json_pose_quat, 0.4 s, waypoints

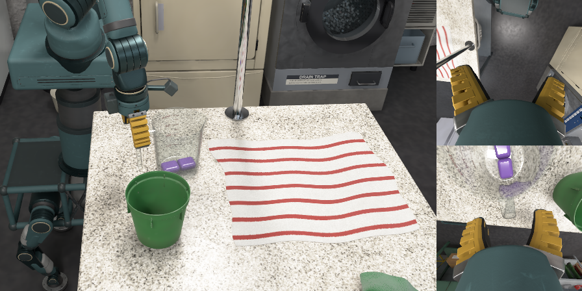R 220 -541 141, 4 2 -100, 26 -97 -1, 68. L 393 -18 460, 0 0 -100, 0 100 0, 87. Camera 239 -1486 848, 14 77 -62, 99 -13 6
{"right": {"position": [0.220, -0.541, 0.141], "rotation": [0.006, -0.991, -0.129, -0.023], "gripper": 0.068}, "left": {"position": [0.393, -0.018, 0.460], "rotation": [0.000, 0.000, -1.000, 0.000], "gripper": 0.087}}

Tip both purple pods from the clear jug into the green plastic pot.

{"right": {"position": [0.201, -0.547, 0.140], "rotation": [0.033, -0.968, -0.125, -0.215], "gripper": 0.079}}
